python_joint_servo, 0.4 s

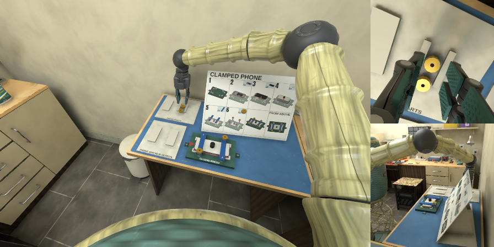R joints 109 14 56 77 -63 -69 61, 861 15 72, -1 0 -100, -16 -99 1, 33. Torso joints 551. Base. Head 0 46. Camera 131 0 620, 70 0 -72, 0 -100 0
arm.servo_j([1.905, 0.250, 0.985, 1.346, -1.106, -1.199, 1.069])
arm.gripper.move(0.033)
torso.move(0.551)
base.move(0.000, 0.000, 0.000)
head.move(0.000, 0.798)

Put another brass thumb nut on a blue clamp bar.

arm.servo_j([1.884, 0.244, 0.973, 1.344, -1.118, -1.173, 1.072])
